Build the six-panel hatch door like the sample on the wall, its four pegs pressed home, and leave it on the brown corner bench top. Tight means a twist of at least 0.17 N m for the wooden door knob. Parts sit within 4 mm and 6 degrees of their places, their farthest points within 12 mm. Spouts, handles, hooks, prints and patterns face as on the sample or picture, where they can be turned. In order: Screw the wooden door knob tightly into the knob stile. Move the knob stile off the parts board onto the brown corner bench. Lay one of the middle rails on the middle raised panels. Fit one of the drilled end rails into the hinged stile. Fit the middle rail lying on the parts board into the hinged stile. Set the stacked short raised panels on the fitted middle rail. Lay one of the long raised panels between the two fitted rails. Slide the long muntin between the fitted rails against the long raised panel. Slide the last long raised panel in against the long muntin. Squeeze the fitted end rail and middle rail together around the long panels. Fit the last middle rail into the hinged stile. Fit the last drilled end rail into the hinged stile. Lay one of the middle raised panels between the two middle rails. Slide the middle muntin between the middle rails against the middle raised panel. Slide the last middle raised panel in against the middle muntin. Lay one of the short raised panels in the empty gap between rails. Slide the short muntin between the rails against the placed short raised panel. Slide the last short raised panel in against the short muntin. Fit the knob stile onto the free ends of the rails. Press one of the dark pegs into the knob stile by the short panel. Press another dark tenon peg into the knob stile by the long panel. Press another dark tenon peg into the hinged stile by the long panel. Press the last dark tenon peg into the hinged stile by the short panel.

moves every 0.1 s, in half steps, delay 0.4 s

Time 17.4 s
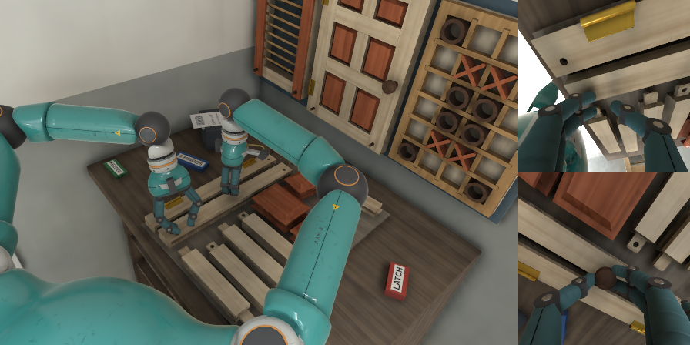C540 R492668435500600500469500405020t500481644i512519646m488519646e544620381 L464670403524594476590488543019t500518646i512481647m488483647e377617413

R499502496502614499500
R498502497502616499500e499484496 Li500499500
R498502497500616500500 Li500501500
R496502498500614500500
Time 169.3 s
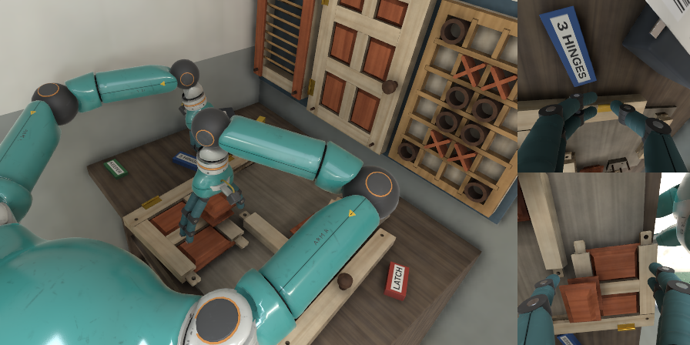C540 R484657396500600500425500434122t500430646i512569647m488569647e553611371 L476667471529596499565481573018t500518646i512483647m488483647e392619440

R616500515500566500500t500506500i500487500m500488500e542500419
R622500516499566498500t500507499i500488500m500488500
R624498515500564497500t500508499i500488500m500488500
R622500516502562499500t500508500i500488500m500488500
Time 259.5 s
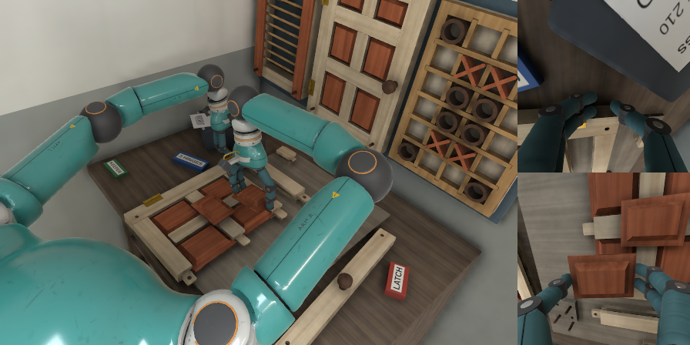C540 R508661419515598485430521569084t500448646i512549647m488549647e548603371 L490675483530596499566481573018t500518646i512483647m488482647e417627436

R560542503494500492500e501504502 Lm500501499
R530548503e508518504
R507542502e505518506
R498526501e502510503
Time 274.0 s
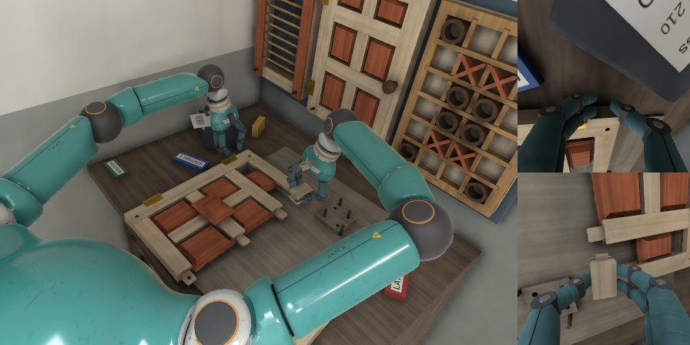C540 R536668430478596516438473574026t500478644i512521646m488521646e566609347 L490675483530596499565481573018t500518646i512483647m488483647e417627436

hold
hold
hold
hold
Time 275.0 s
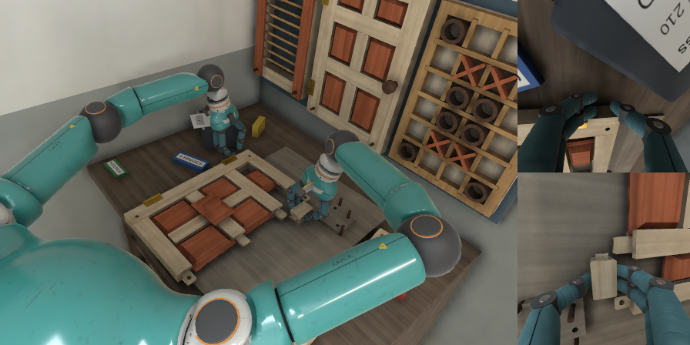C540 R537677424477596513432474569026t500478644i512522646m488521646e569612344 L490675483530596499565481573018t500518646i512483647m488483647e417627436

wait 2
R500502503497500500500
R498502504495498496500
R496502508495498494500
R494502509498498497500
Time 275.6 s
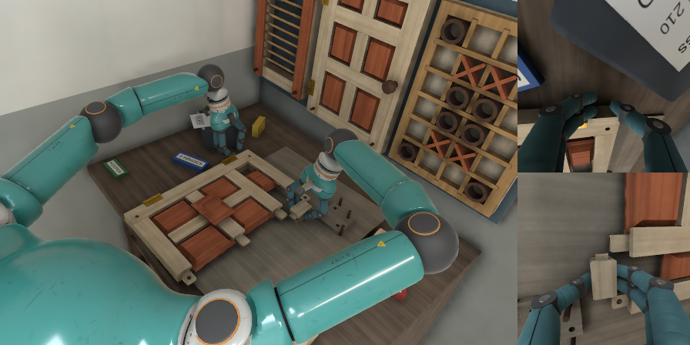C540 R536677425477596513432474569026t500478644i512522646m488521646e568612345 L490675483530596499565481573018t500518646i512483647m488483647e417627436

R492502509
R492502509
R492502509
R492502509
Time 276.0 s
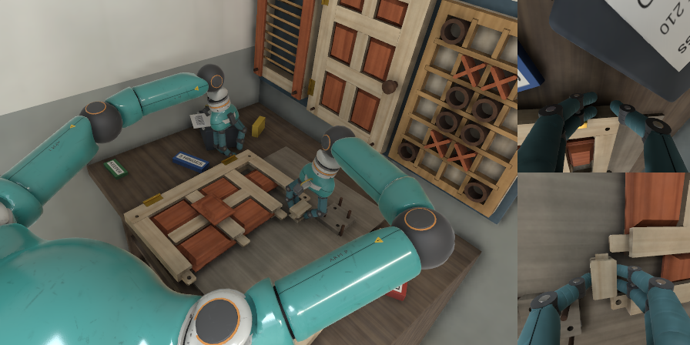C540 R536677426479597511431478569026t500478644i512522646m488521646e567612348 L490675483529596499565481573018t500518646i512483647m488483647e417627436

R492502509 Lm500500499
R490502510e493492510
R490502510
R490502510
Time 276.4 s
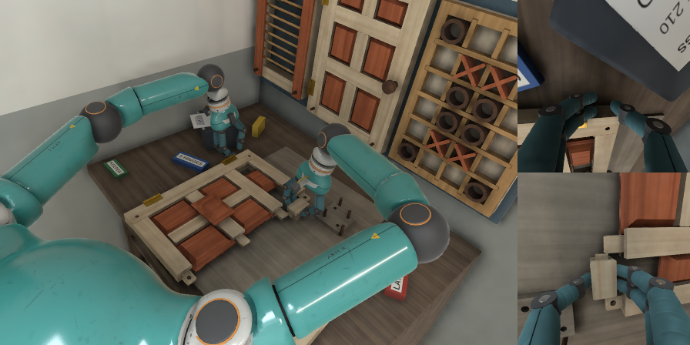C540 R535677428479597510430478568026t500478644i512521646m488521646e566612350 L490675483529596499565481573018t500518646i512483647m488483647e417627436

R492502509
R492502509
R492502509 Lm500500501
R490502510
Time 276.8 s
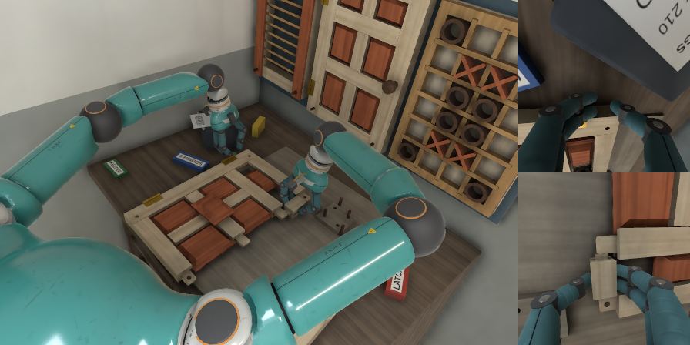C540 R533677430479597510430478568026t500478644i512521646m488521646e565611352 L490675483530596499565480573018t500518646i512483647m488483646e417626436

R493502508
R495502504
hold
hold
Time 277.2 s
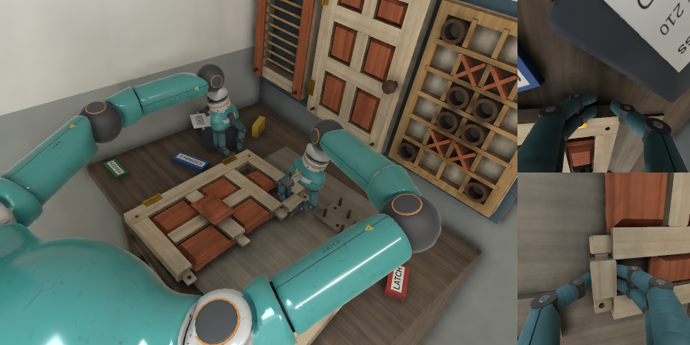C540 R531677431479597510430478568026t500478644i512521646m488521646e564611354 L490675483529596499566481573018t500518646i512483647m488483646e417626436

R497502502
R495502506
R493502508
R492502509 Lm500500499
R492502509
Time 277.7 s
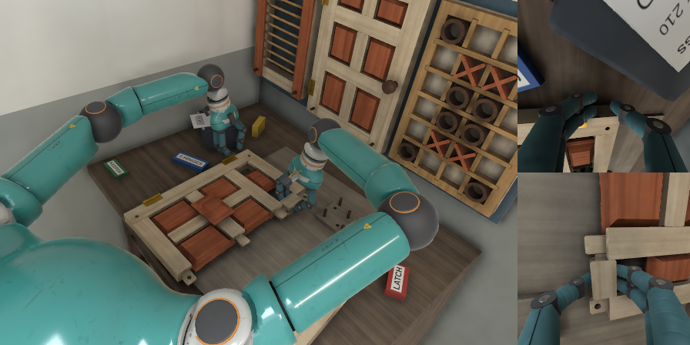C540 R530677432479597510430478568026t500478644i512521646m488521646e564611355 L490675483530596499566481573018t500518646i512483647m488483647e417626436

R493502508
R494502505
hold
hold
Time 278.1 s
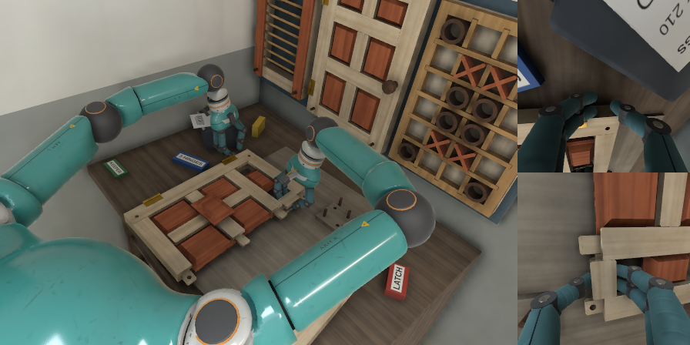C540 R529677434479597510430478568026t500478644i512521646m488521646e563611356 L490675483530596499566481573018t500518646i512483647m488483647e417626436

R498502501
hold
R495502506
R485502516 Lm500500501
R475500524
R470500527
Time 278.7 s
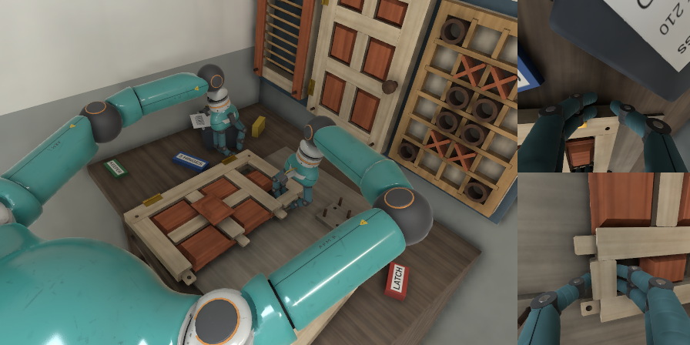C540 R528677434479597510430478568026t500478644i512521646m488521646e562611358 L490675483530596499566481573018t500518646i512483647m488483646e417626436

R470500530
R470500530
R472500529
R475500524e480496523
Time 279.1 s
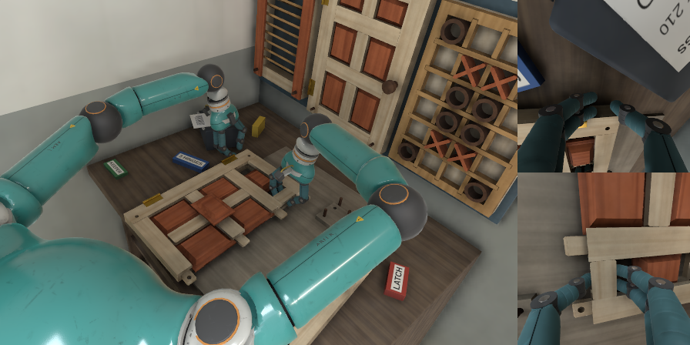C540 R525677437479597510430478568026t500478644i512521646m488521646e560611361 L490675483529596499566481573018t500518646i512483647m488483647e417626436

R482502516
hold
R497500502 Lm500501499
hold
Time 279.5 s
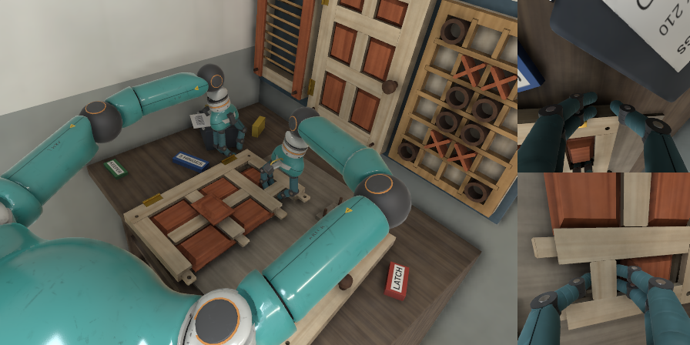C540 R519677443479597510430478568026t500478644i512521646m488521646e556612367 L490675483529596499566481573018t500518646i512483647m488483647e417626436

hold
R498500501t500512496i500490497m500490497
R498498501t500501500i500499500m500499500
R498494501t500499500i500501500m500501500
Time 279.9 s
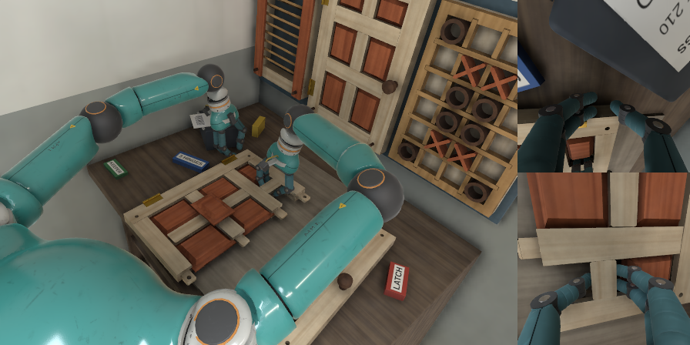C540 R517677445479597510430478568026t500478644i512521646m488521646e554611369 L490675483530596499566481573018t500518646i512483647m488483646e417627436

R500488500t500498500i500503500m500503500
R500472500t500497500i500504500m500504500
R495456496t500493500i500509500m500510500
R474452479499500498500t500482500i500516500m500517500
R452454463498502494500t500476500i500523500m500523500 Lm500499500
R434468449493502488500t500474500i500526500m500526500e482456493
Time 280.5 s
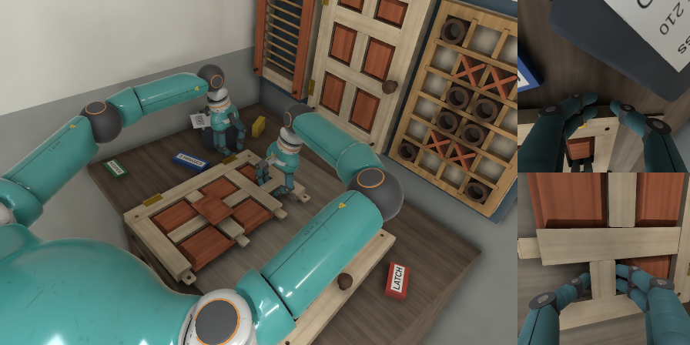C540 R517676445479597510430478568031t500474645i512523646m488522647e554611369 L490675483530596499566481573018t500518646i512483647m488484646e417627436

R424482442492502483500t500483500e472456503
R420494440492502483500e469462508
R422500439492502486500e465468514 Lm500500501
R426500441492502486500e462470516
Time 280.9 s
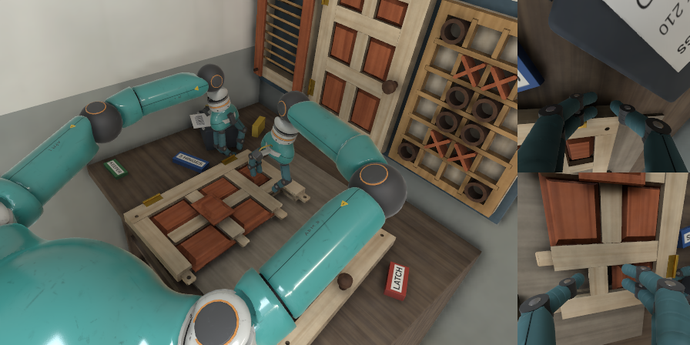C540 R511666441481598510430480569060t500459646i512537647m488537647e553606367 L490675483530596499566481573018t500518646i512483647m488483646e417627436

R432500446492502489500e460472517
R447500460494500492500
R465500474496500495500
R483500488
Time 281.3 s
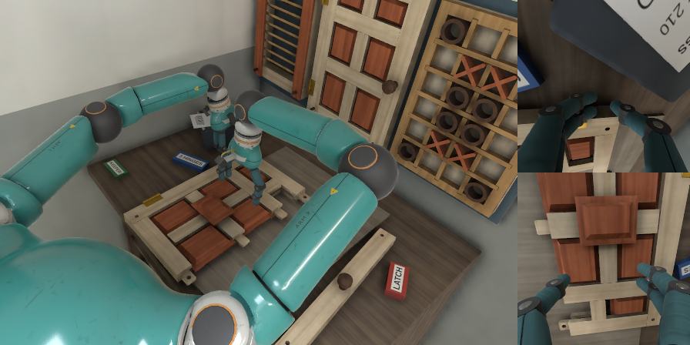C540 R494664428493600505430492571095t500443646i512556647m488556647e547597368 L490675483530596499566481573018t500518646i512483647m488483646e417627436

hold
Lm500500499
hold
hold
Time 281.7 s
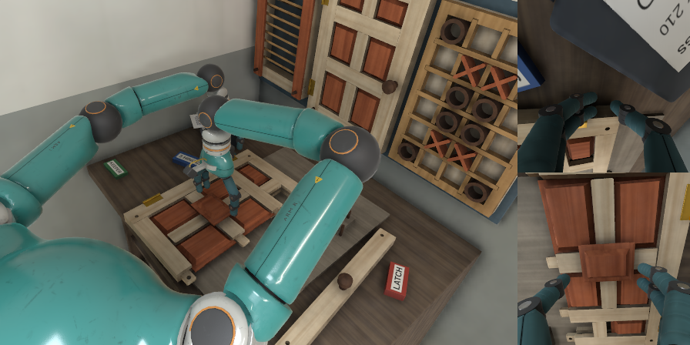C540 R483664418500600500430500571096t500443646i512556647m488556647e540592371 L490675483530596499566481573018t500518646i512483647m488483647e417626436

R494506502500498500500t500499500i500501500m500501500
R487514502
R488520501500498500500
R497524500i500501500
